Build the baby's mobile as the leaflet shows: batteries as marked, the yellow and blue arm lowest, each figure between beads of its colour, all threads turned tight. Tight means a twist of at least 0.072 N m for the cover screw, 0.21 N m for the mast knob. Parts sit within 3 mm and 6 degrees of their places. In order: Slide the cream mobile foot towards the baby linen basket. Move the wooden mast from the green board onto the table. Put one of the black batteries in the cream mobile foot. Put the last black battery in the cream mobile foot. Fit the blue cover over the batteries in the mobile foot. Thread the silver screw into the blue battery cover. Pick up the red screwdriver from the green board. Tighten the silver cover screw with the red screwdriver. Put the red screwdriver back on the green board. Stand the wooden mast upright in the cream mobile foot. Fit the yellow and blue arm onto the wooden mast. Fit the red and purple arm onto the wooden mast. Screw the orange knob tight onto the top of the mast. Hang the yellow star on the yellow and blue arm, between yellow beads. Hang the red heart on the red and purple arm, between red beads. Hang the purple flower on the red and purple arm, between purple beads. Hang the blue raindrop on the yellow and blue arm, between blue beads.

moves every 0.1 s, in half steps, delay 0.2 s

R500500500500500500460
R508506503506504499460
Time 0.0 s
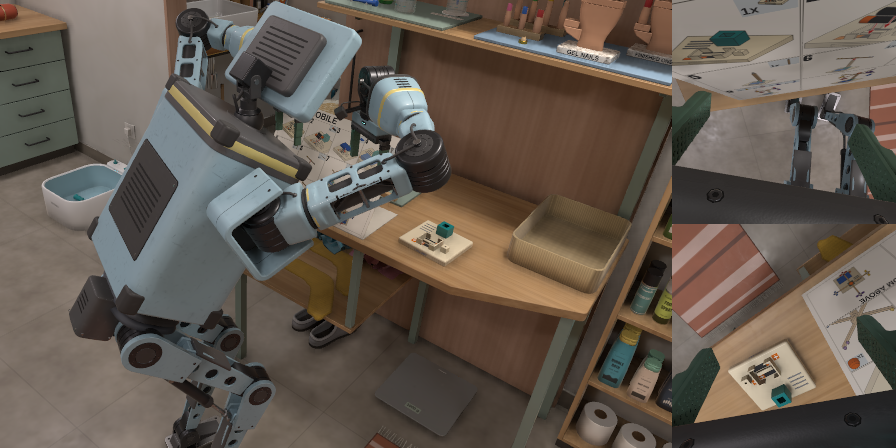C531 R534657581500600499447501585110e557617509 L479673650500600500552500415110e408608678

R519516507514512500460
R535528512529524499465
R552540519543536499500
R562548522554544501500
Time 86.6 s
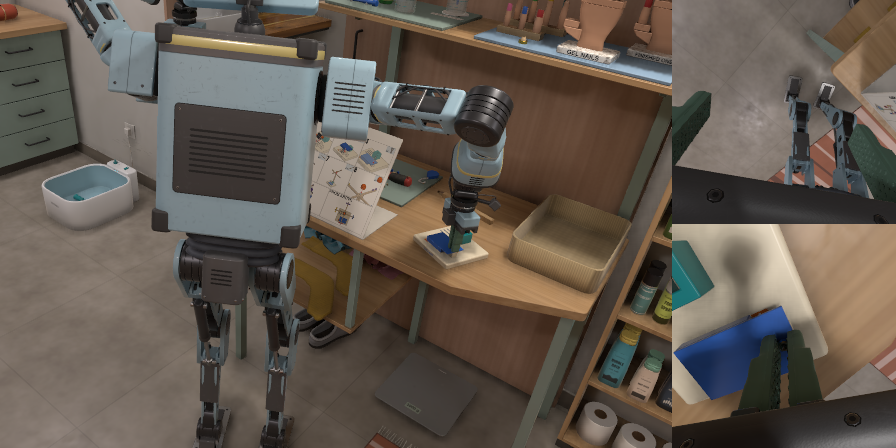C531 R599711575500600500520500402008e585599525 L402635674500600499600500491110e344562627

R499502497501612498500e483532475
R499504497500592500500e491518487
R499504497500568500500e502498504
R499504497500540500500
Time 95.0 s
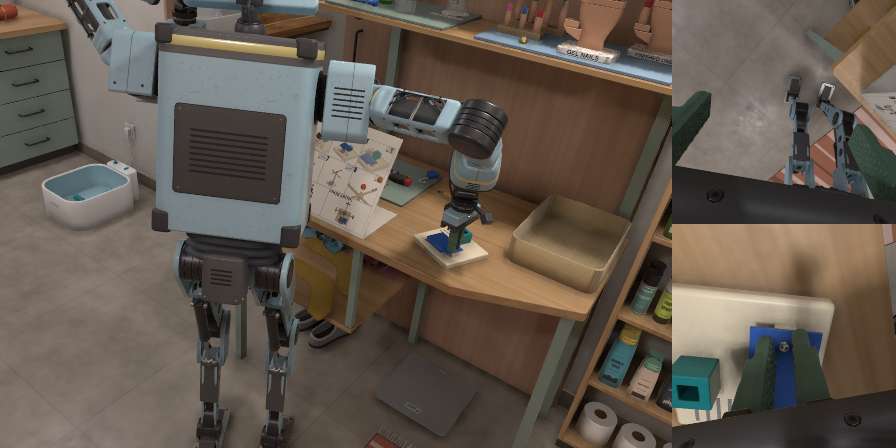C531 R598711575500600500448500415015e583601522 L402635674500600499600500491110e344562627

R503502499497384501500e516476527
R500502500500384500500
R497502501500384500500e513478527
R497502501497384501500
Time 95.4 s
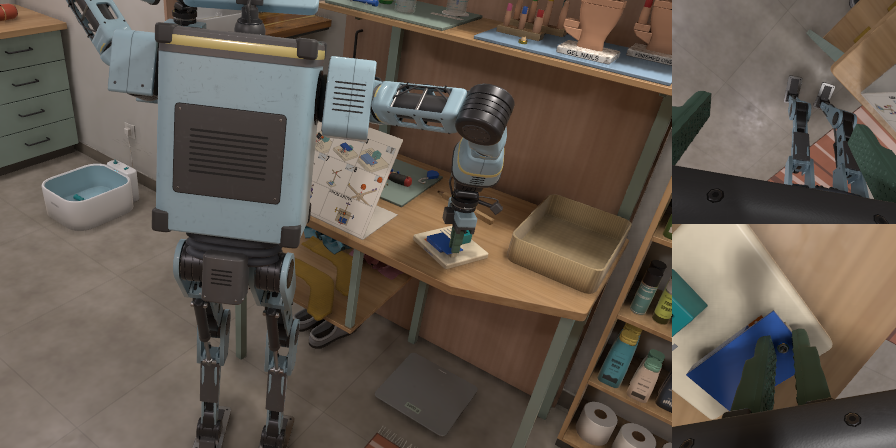C531 R599711575500600500519500402015e586597527 L402635674500600499600500491110e344562627

R498502499497384501500e514480530
R498502499497384501500
R499502497497386501500e511482528
R499502497497384501500
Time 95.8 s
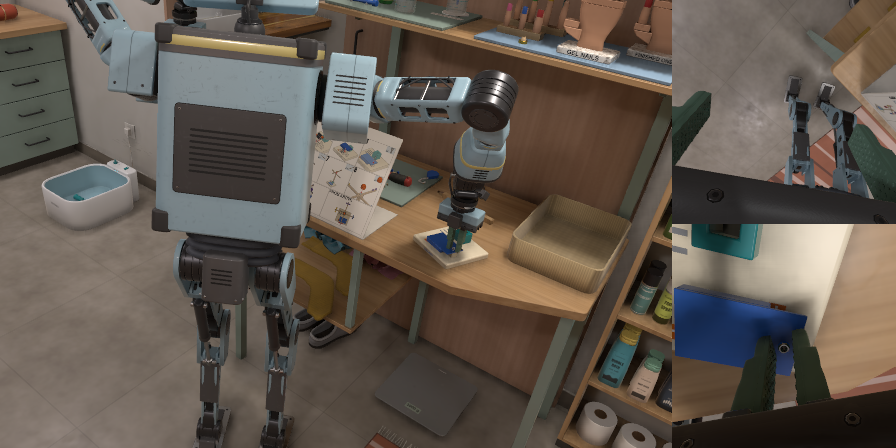C531 R599711575500600500592500460015e590591534 L402635674500600499600500491110e344562627

R499502497499384502500
R498502499500384500500e511484531
R500502500498386499500
R499502497498386499500
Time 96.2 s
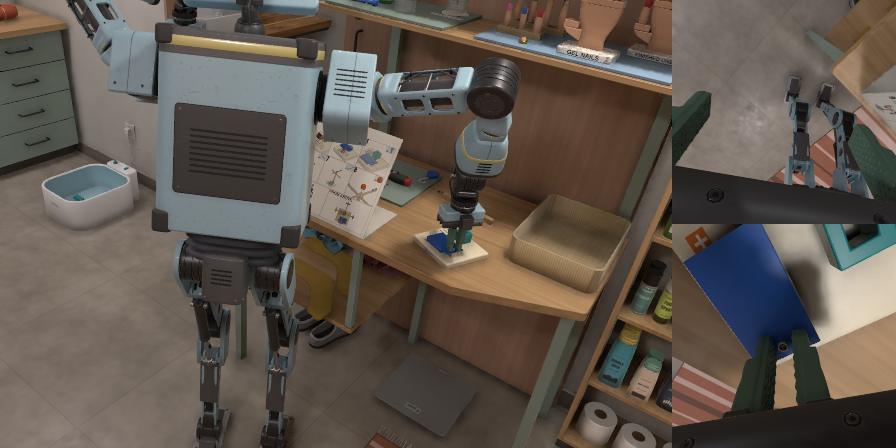C531 R599711575500600500590500544015e592587541 L402635674500600499600500491110e344562627

R502502497497384501500e509484539
R503502499497384501500
R503502499498384499500
R503502499498386499500
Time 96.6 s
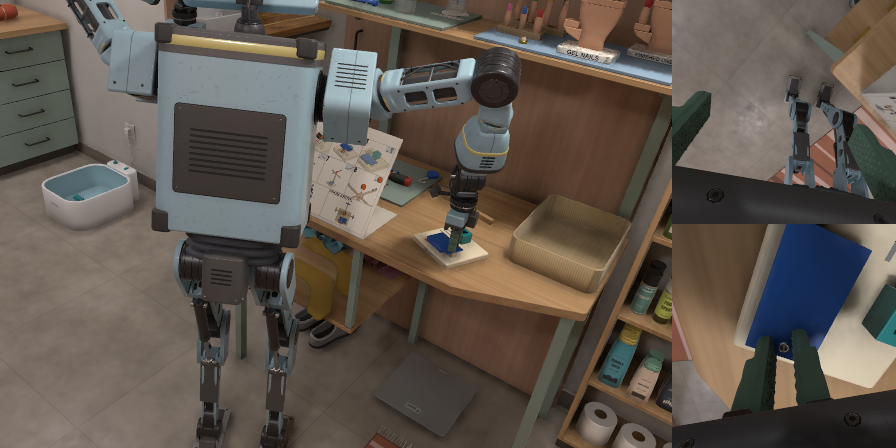C531 R598711575500600500536500593015e594584547 L402635674500600499600500491110e344562627

R500502500498386499500
R498502499500384500500
R498502499499394502500
R498502499497418501500
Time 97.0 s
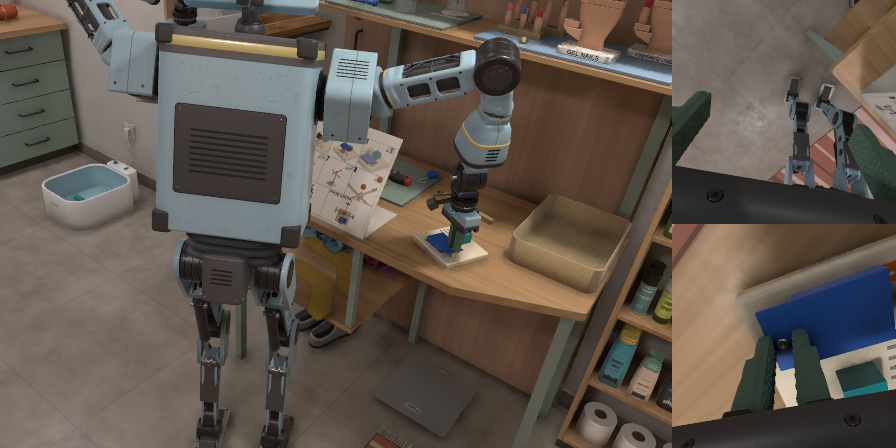C531 R599711575500600501444500583015e596580559 L402635674500600499600500491110e344562627

R500502500498446499496
R498502499500476500500
R500502496498494499497
R501502498
